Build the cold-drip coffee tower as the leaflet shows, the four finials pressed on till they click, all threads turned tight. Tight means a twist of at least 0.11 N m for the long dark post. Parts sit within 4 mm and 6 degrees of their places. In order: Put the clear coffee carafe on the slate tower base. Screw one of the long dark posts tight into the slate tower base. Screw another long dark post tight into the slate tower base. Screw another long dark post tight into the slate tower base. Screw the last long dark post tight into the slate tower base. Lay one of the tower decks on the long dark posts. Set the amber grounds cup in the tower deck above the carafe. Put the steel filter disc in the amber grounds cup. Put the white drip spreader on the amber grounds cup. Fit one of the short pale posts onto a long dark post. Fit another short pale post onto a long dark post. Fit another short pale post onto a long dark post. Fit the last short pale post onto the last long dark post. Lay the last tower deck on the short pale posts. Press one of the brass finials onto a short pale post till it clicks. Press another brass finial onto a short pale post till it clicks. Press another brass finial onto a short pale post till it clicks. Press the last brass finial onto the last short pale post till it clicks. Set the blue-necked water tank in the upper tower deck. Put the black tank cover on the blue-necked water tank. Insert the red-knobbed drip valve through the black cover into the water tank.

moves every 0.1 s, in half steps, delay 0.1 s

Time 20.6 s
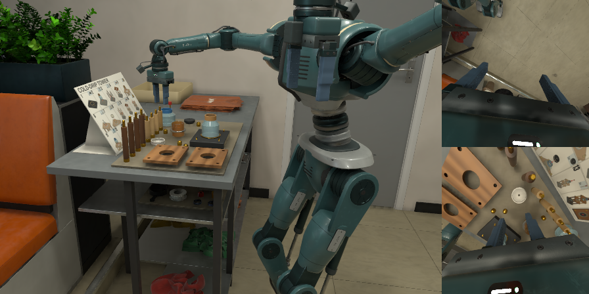C520 R438587612501600500422501562042e509524645 L541533413499600499525500403110e616491411

R418506481
R450518489
R476514499
hold
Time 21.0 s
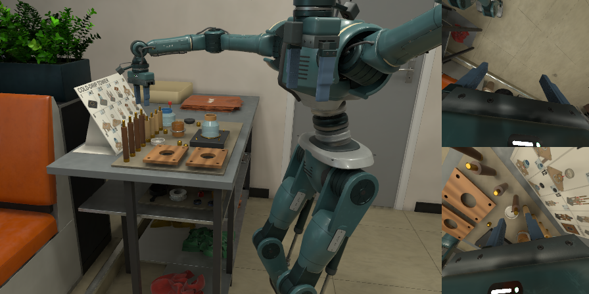C520 R422588607501600499422501562042e494526628 L541533413499600499525500403110e616491411

hold
hold
R500500500
hold
hold
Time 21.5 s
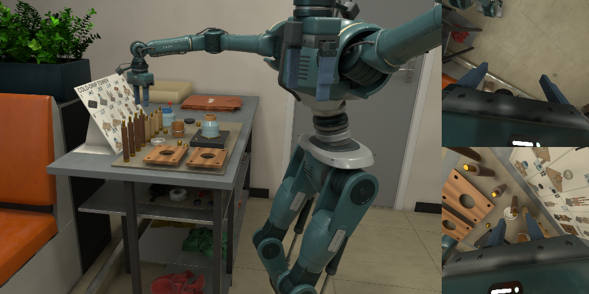C520 R422589607500600500422500562042e494526628 L541533413499600499525500403110e616491411

R498532497
R495562494
R496570495
R499564498
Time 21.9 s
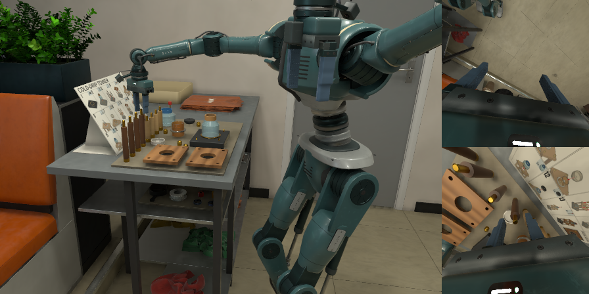C520 R421599607501600500422501562042e493530626 L541533413499600499525500403110e616491411

R502548499
R500530500
R500514500
hold
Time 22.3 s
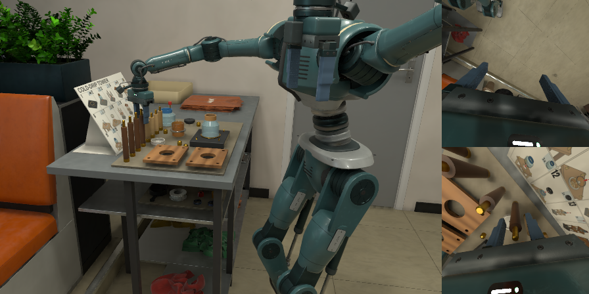C520 R421607606500600500422501562042e492534625 L541533413499600499525500403110e616491411

R500500500
R500500500502500499460
R500500500502500499460
R500500500500500500462
hold
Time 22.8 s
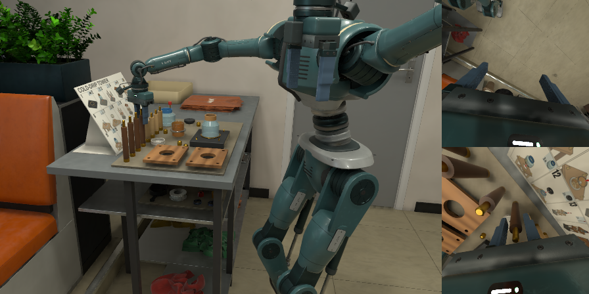C520 R421607606501600500422501562024e492534624 L541533413499600499525500403110e616491411

hold
hold
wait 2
R500482500
R501460502
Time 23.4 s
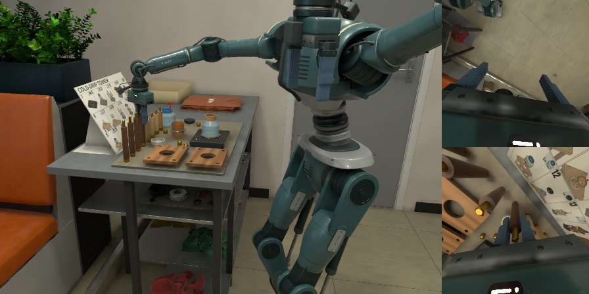C520 R421607606501600500422501562021e492534625 L541533413499600499525500403110e616491411

R514434504500492500500e513462526
R532422511500480500500
R566430525500460500500
R595448536499442498500
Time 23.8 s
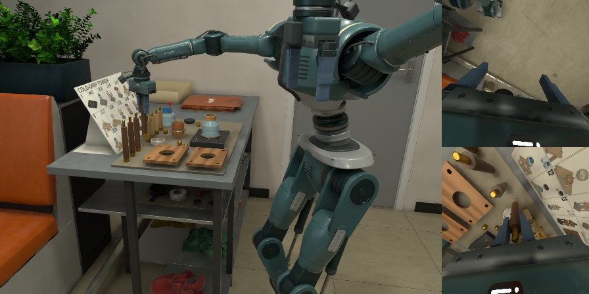C520 R426592608500600500415500553021e500525635 L541533413499600499525500403110e616491411

R610460542499432498500
R613466543499430498500
R615466541500428497500
R613468543500428497500
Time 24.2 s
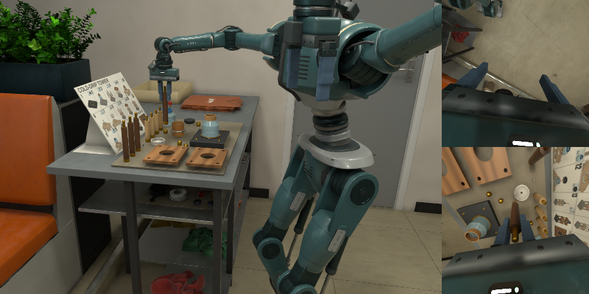C520 R447584617499600500401499511021e516524650 L541533413499600499525500403110e616491411

R616468546500428497500
R615468544500428497500
R613468543499428498500e614524524
R615468544499428498500e618532516
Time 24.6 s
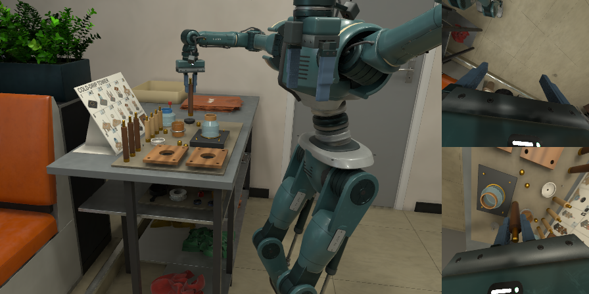C520 R472576627499600501410500457021e540527661 L541533413499600499525500403110e616491411

R613476543502430499500
R606486541502434499500e614512496
R583510534500448497500e598502491
R554534523500464497500
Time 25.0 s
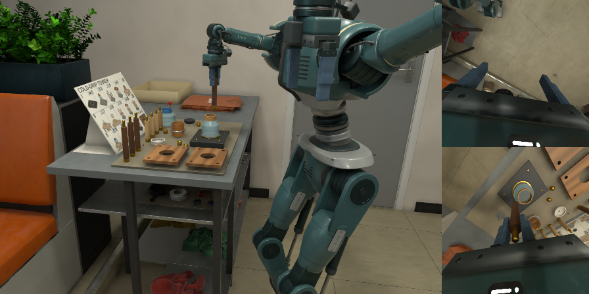C520 R497571636499600501443500417021e567533662 L541533413499600499525500403110e616491411

R528552513502480499500
R515560506500490500500
R507560502
R501560502e504502499
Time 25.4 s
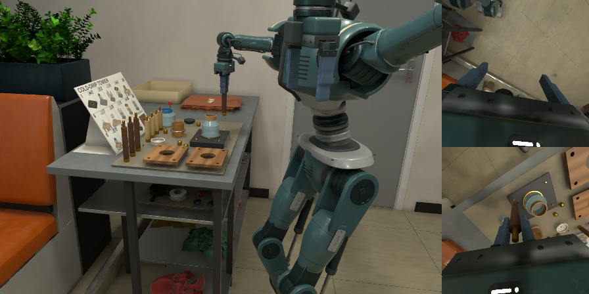C520 R505582640500600500460500409021e578532660 L541533413499600499525500403110e616491411

R500556500e500504500
R500548500e497504500
R500526500
hold
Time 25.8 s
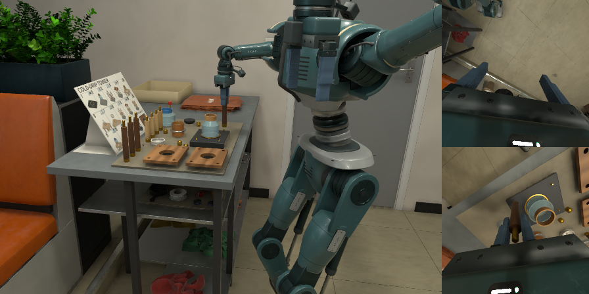C520 R505594640500600500460500408021e578533660 L541533413499600499525500403110e615492411

hold
hold
R500500500
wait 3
R498502504
R496504508
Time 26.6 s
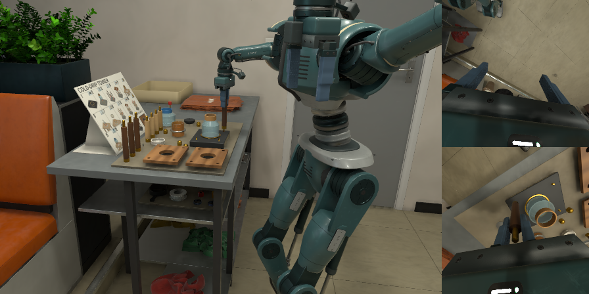C520 R505595640500600500460500408021e578533660 L541533413499600499525500403110e616491411

R498504507
R500506503
R500510503
R498510501
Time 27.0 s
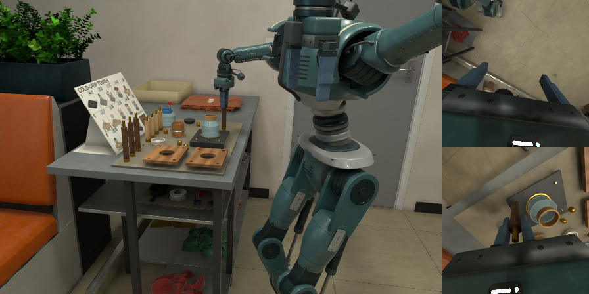C520 R505597641500600500460500408021e577533660 L541533413499600499525500403110e616491411

R500510500
R500508500
R500506500
R500500500
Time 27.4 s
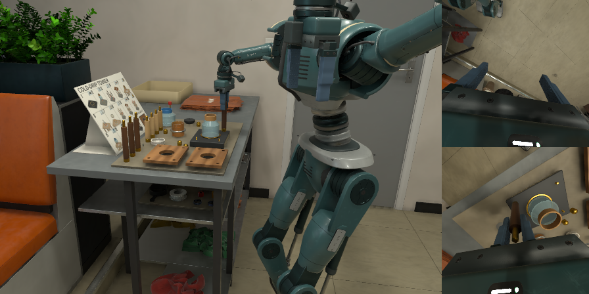C520 R505598641500600500460500408021e577532660 L541533413499600499525500403110e616491411

R498500501500500500500
hold
hold
hold
hold
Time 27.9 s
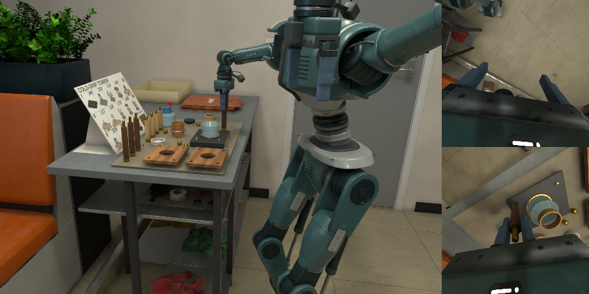C520 R505598641500600500460500408021e577532660 L541533413499600499525500403110e616491411

R497500500500546500500
R497500500500592500500e497506500
R498500501500608500500
R498500501500610500500e499510498
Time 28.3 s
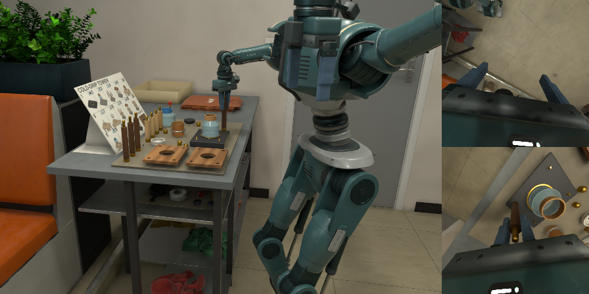C520 R505598641500600500418501442021e577533660 L541533413499600499525500403110e616491411

R497500500500612500500e502514499
R497500500499610498500
R497500500497610500500e499510498
R497500500498610501500e503514498
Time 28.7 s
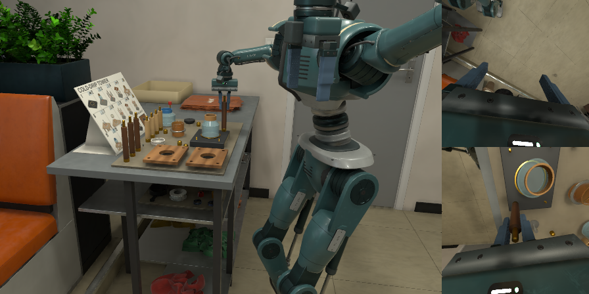C520 R505598641501600500401501512021e577534660 L541533413499600499525500403110e616491411

R497500500498610501500e500512497
R497500500498610501500e499516496
R496500498498610501500
R496500498498610501500e500512497
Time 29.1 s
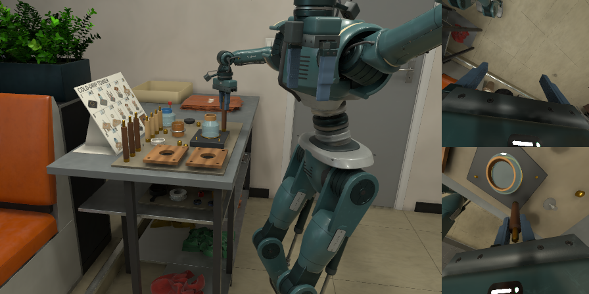C520 R505598641500600500442500582021e578537660 L541533413499600499525500403110e616491411

R496500498498610501500
R496500498498610501500e502518496
R496500498498610501500
R496500498498608501500e503514498
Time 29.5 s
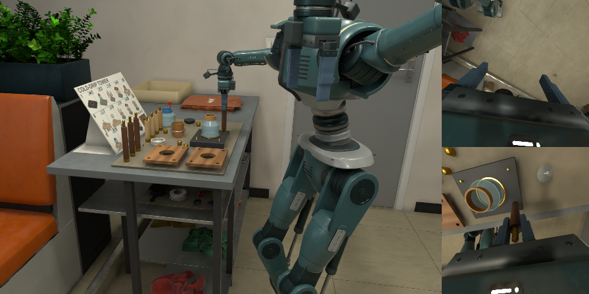C520 R505598641500600500523500597021e578540659 L541533413499600499525500403110e616491411

R496500498498608501500
R496500498498610501500e502518496
R496500498498610501500
R496500498498610501500e502516496
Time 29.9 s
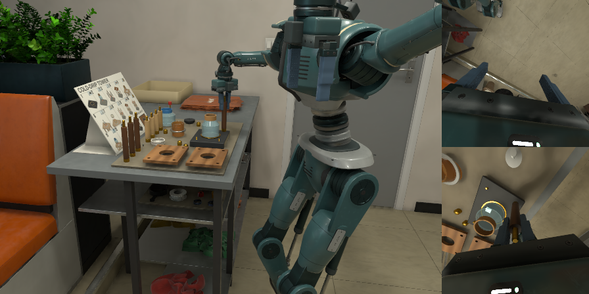C520 R505598641500600501592500540021e578543658 L541533413499600499525500403110e616491411

R496500498498610501500e501522494
R496500498498610501500
R496500498498610501500e501520494
R495500497498602501500
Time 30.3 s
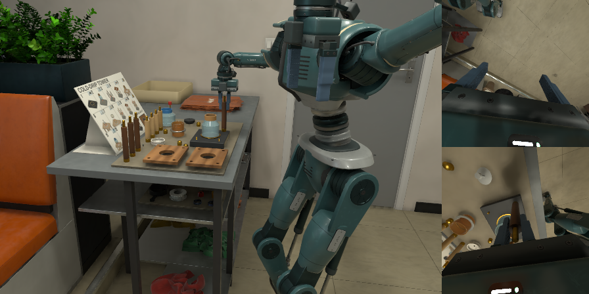C520 R505598641500600501595500468021e578546658 L541533413499600499525500403110e616492411

R496500498498564501500
hold
R496500498500504503500
hold
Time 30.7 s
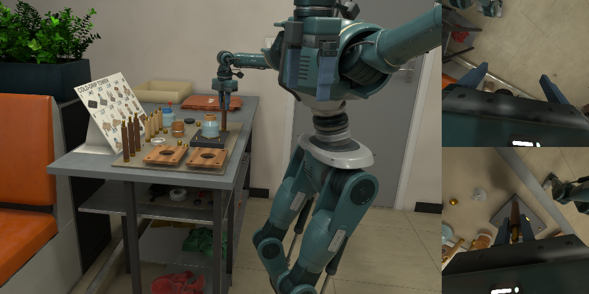C520 R505598641500600501576500435021e578548657 L541533413499600499525500403110e616491411

hold
R500500500500500500500
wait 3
R496500498500498500510
R496500498498488501500
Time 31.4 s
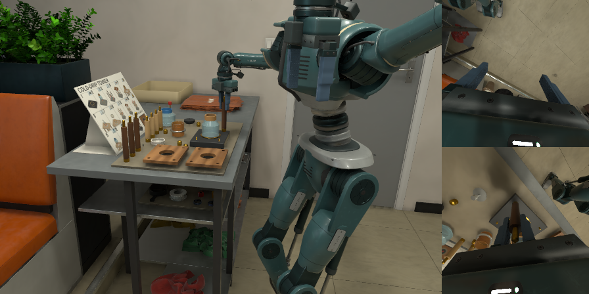C520 R505598641500600501576500435022e579548657 L541533413499600499525500403110e616491411

R497500500498450501500e498494501
R500500500500410500500
R500500500500392500500e497482505
R500500500500388500500e498488504
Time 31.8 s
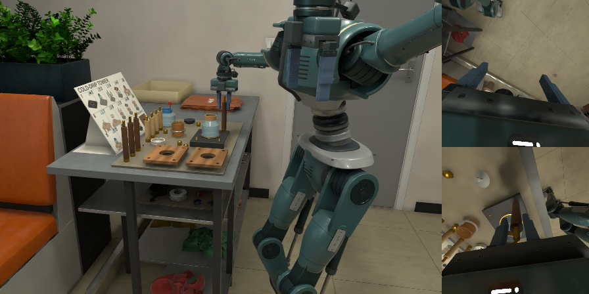C520 R504598641500600500597500477031e578545658 L541533413499600499525500403110e616491411

R500500500500388500500
R500498500500388500500e498486504
R500500500500388500500
R501500502500388500500e500488503
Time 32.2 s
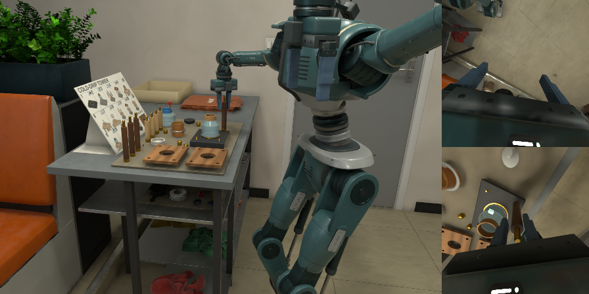C520 R504598641501600500581500559031e577542659 L541533413499600499525500403110e616492411

R501500502500388500500
R500500500500388500500e500488503
R500500500500388500500
R500500500500388500500e498492501
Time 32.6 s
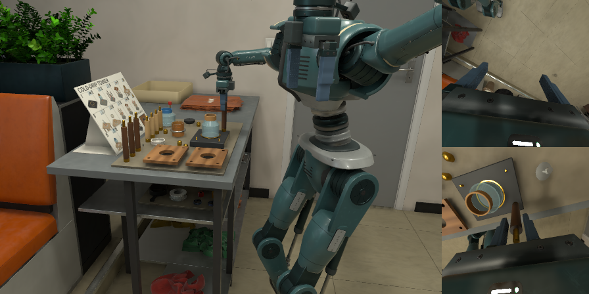C520 R504598641501600501508499600031e577539660 L541533413499600499525500403110e616491411

R500500500500388500500
R500500500500388500500e498490501
R500500500500388500500
R500500500500388500500e498490501
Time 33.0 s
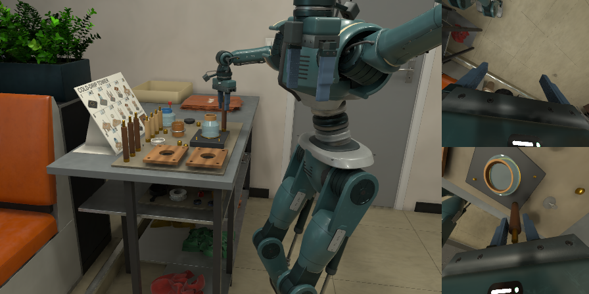C520 R504598641501600501430500571031e577536660 L541533413499600499525500403110e616491411

R500500500500388500500
R501498502500390500500e500490500
R500498500502390499500e500498500
R498500501500388500500
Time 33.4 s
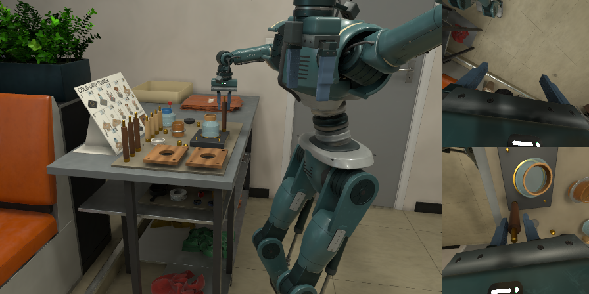C520 R505598641500600502400500493031e577534660 L541533413499600499525500403110e616491411

R498500501499388498500e498492501
R500500500502388499500
R502500499502388499500e501488502
R500500500500394500479
